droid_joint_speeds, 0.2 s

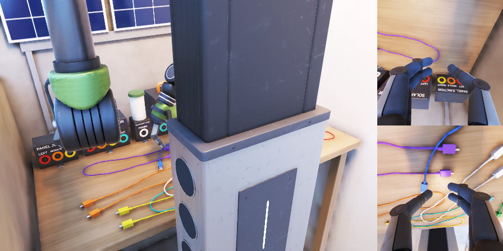R joints -19 -8 93 38 -78 104, 367 -54 75, -8 -3 -100, 0 -100 3, 30, tips 0 -24 145, 12 23 147, -12 23 147. L joints -10 -13 105 -41 -91 -77, 414 240 129, 17 0 -98, 0 100 0, 29, tips 0 24 146, 12 -22 147, -12 -22 147. Torso joints 785. Base. Camera -458 285 584, 80 -41 -45, -47 -88 -4

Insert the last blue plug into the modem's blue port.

[-0.44, -0.09, 0.00, -0.27, 0.81, 1.02, 0.76, 0.000, 0.000, 0.000, 0.000, 0.000, 0.000, 0.000, 0.000, 0.000, 0.00, 0.00, 0.00, 0.00, 0.00, 0.00, 0.77, 0.000, 0.000, 0.000, 0.000, 0.000, 0.000, 0.000, 0.000, 0.000, 0.000, 0.000, 0.000, 0.00]
